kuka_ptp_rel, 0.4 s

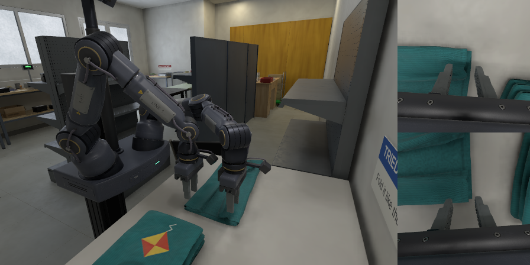R joints -18 40 -4 104 -25 44 34, 450 -102 873, 0 0 -100, 0 -100 0, 36. L joints -16 85 52 35 -69 88 -133, 600 -103 873, 0 0 -100, 0 -100 0, 36. Torso joints 503. Base. Camera 770 -631 1302, -44 83 -33, 89 46 -3

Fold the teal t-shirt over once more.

R: PTP_REL {A1 2.21, A2 2.69, A3 -0.07, A4 0.51, A5 -0.08, A6 -4.37, A7 -1.13}
L: PTP_REL {A1 -0.46, A2 2.40, A3 -1.56, A4 -0.89, A5 -0.48, A6 -1.21, A7 0.20}
